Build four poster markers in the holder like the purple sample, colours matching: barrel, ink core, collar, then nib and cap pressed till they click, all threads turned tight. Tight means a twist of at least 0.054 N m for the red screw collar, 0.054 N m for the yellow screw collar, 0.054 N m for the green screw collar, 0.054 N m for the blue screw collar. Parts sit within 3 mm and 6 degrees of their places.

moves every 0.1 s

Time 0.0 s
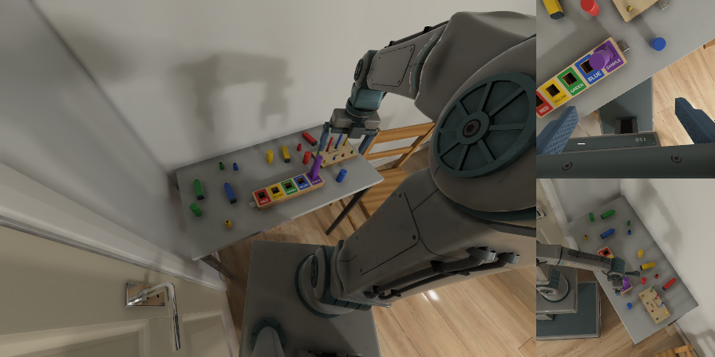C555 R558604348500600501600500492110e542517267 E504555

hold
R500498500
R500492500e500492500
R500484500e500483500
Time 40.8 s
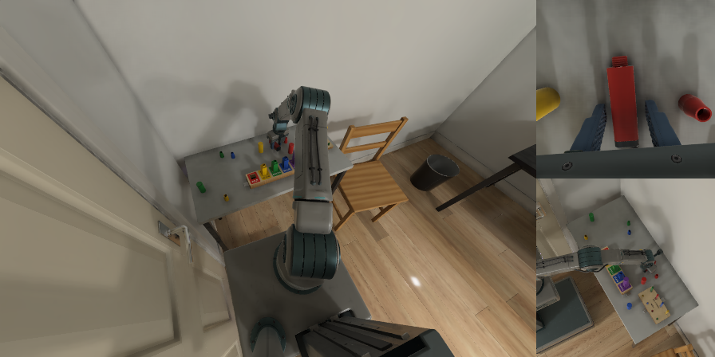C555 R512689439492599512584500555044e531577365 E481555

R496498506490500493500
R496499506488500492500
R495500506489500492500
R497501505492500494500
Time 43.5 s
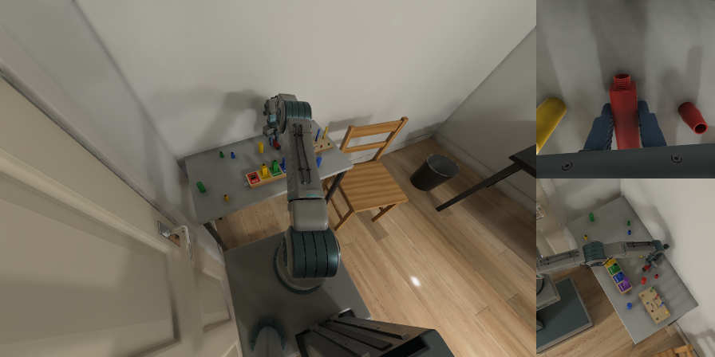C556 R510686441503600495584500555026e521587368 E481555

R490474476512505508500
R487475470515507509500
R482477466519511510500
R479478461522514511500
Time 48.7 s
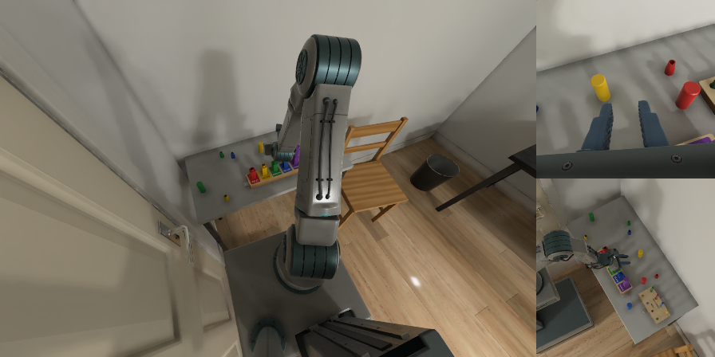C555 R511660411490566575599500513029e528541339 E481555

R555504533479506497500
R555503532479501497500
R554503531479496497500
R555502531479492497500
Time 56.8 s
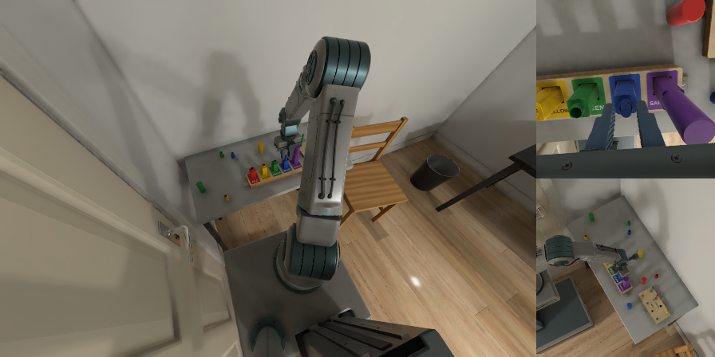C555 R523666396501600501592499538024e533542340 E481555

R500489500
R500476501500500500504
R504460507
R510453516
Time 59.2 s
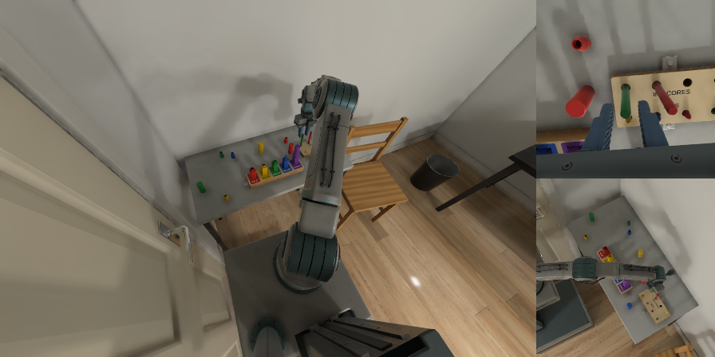C556 R549668437500600500592500539028e545570359 E481555

R500500500500500500481
hold
hold
hold
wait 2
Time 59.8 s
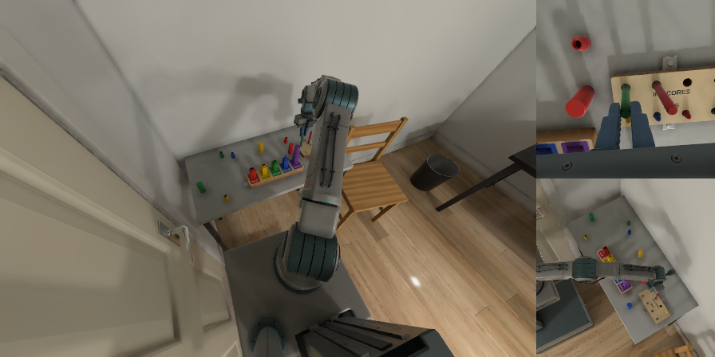C555 R549668437500600500592500539011e545570359 E481555

R500489500e504495497
R499477499
R495460493
R487451486
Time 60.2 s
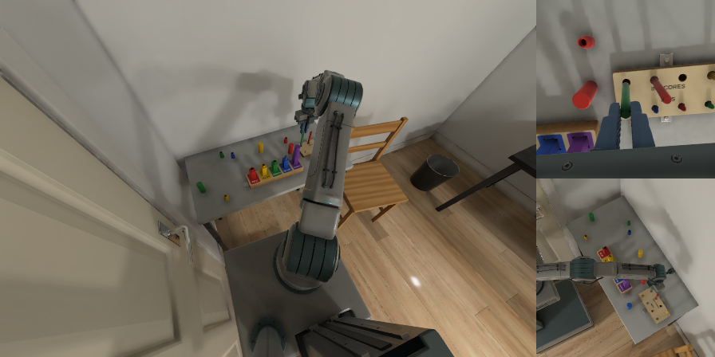C556 R548660436500600500592500538011e545565356 E481555

R476452473
R468462462
R462473455
R459482452
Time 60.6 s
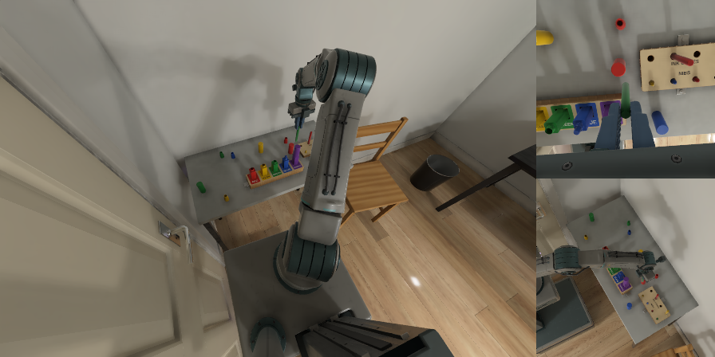C555 R536644422500600501592500538011e540547344 E481555

R457488451
R457490450
R458491451
R461494454
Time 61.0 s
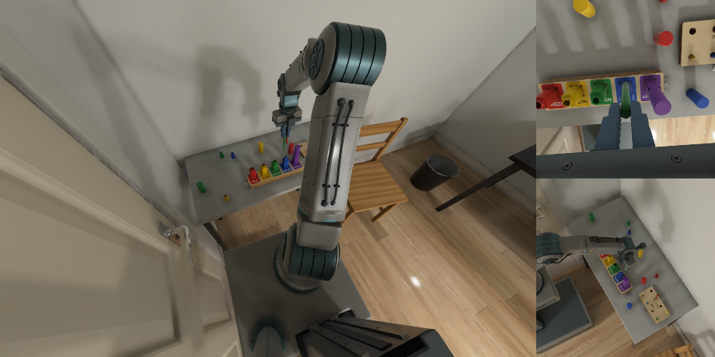C555 R518639402500600501592499538011e532533330 E481555

R471501466
R482508479
R493508491
hold
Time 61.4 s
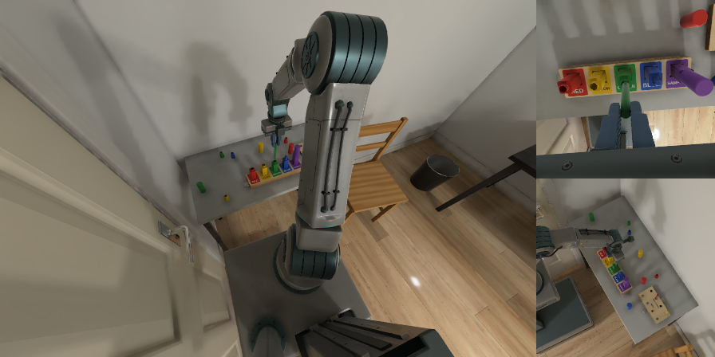C556 R510641391500600500592500538011e528530324 E481555

hold
R500500500
R500501500
R500503499
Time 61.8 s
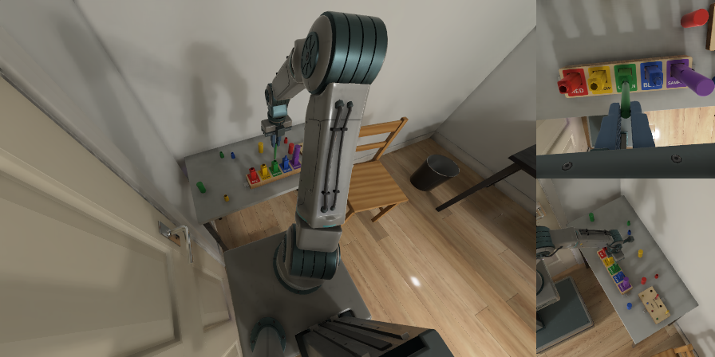C556 R510641391500600500592500538011e528530325 E481555

R500505498
R500506498
R500506499
R500508500501500500500
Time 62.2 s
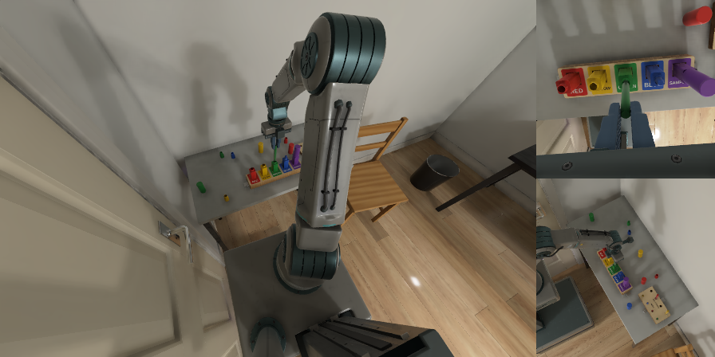C555 R510644391500600500592500538011e528530325 E481555

R500511500
R500520499
R500529500
R500535500
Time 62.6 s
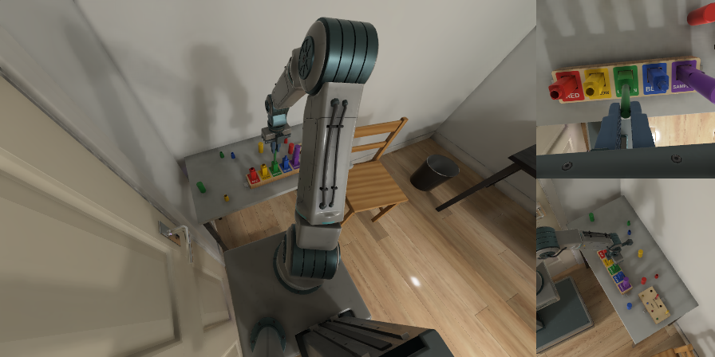C555 R510652391500600501592500538011e527533330 E481555

R500536500
R500534499
R500528499
R500517500e502509510
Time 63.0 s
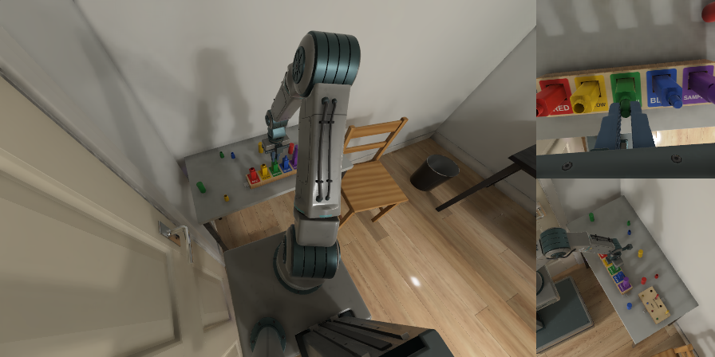C555 R510664391500600501592500538011e526539338 E481555

hold
hold
hold
hold
hold
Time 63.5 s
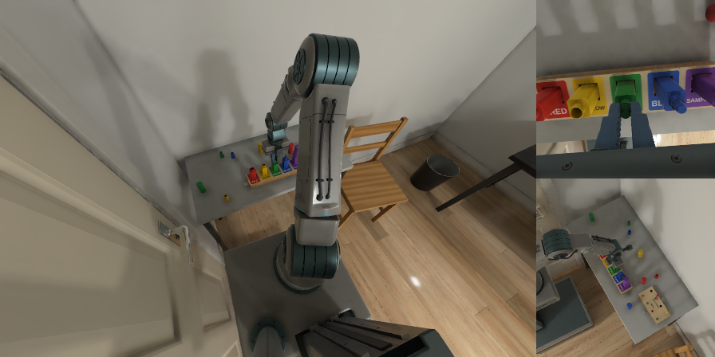C555 R510667391500600501592499538011e527540339 E481555

R500500499500500500513
hold
R500500500
hold
hold
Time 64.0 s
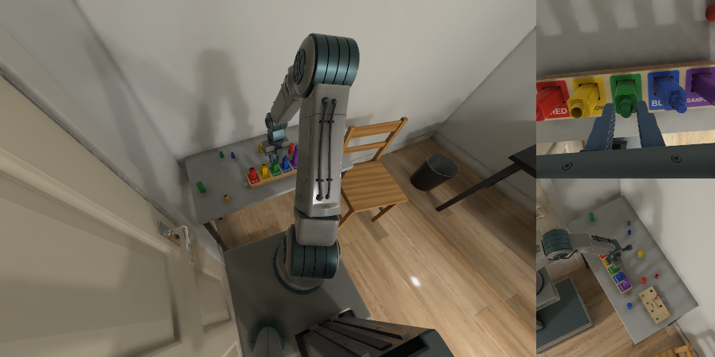C555 R510667391500600501592499538024e527540339 E481555

hold
R500490500
R501478501
R504462504
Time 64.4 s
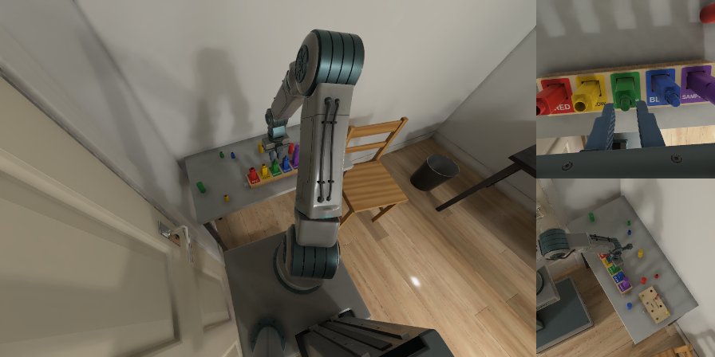C555 R510661391500600501592499538024e527538336 E481555

R510454509500500500504
R524459520501500500500
R537473531501500501500
R545490538501500501500
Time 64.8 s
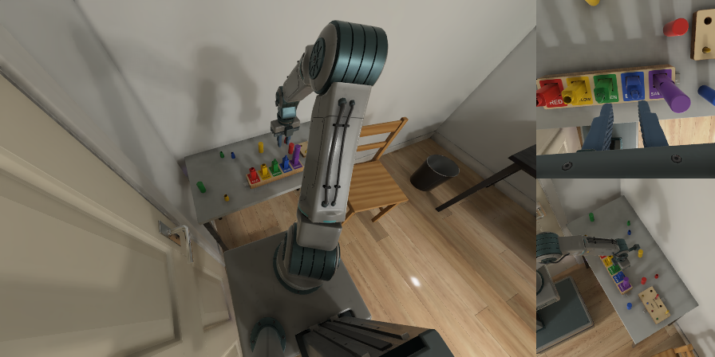C555 R521646400499600502592500538028e532534331 E481555

R547501540501500501500
R547508540502500501500
R548510540502500501500
R548512540503500501500
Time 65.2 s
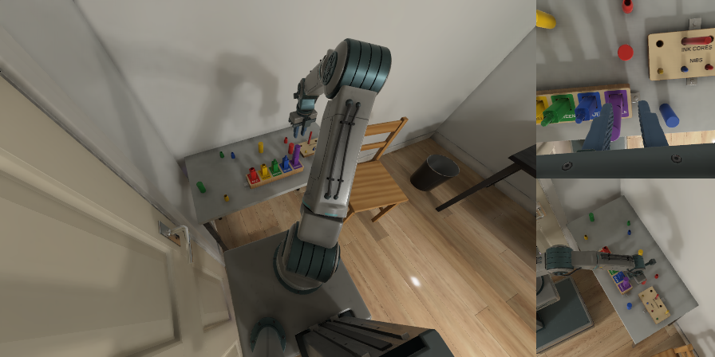C555 R541649417498600504592500539028e542543339 E481555

R547513539
R547513539502500500500
R547512540502500500500
R547512540503501501500
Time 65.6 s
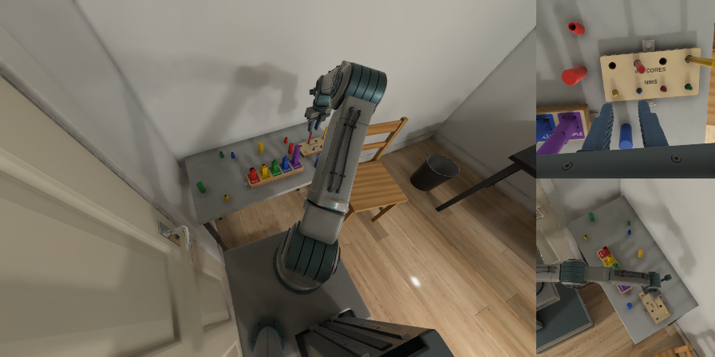C556 R560654433497600507592500539028e552557349 E481555

R546512539
R545512538502500500500
R542511536502500500500
R533508528
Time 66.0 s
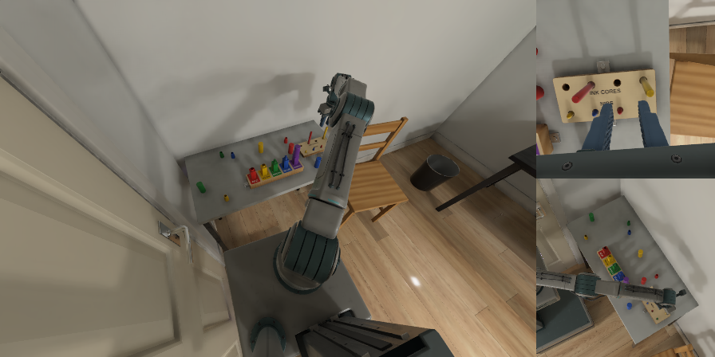C556 R576658446496600508592500539028e559579359 E481555

R523505519
R511502510
hold
hold
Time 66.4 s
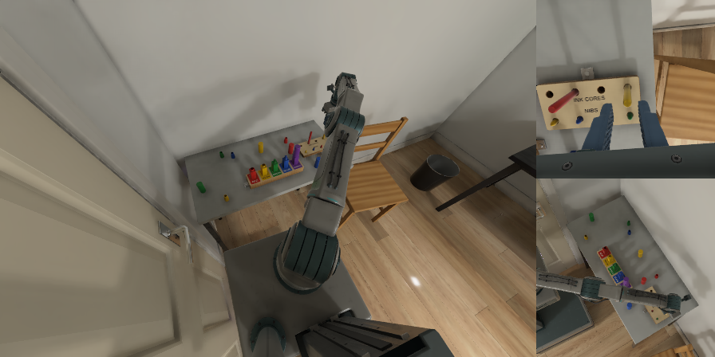C556 R583660452496600509592500538028e560593362 E481555

R500499500
hold
hold
R500506503
R500514506
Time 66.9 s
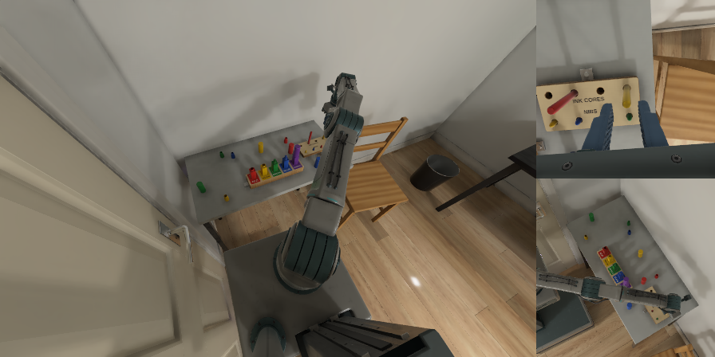C555 R583661453496599509592500538028e560594363 E481555

R499523507
R500526505
R500523501
R500516500
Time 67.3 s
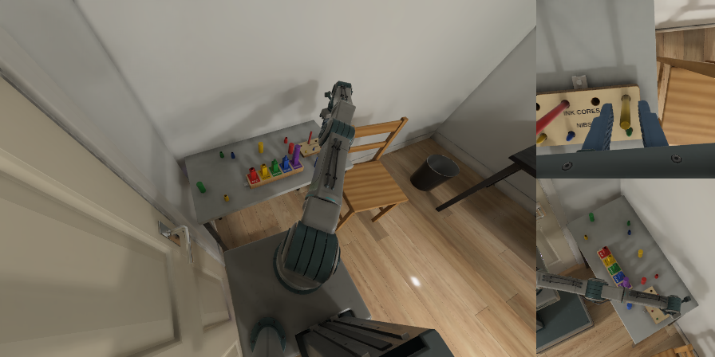C556 R582671454496600509592500538028e558605365 E481555

R500507500
hold
hold
R500500500500500500481
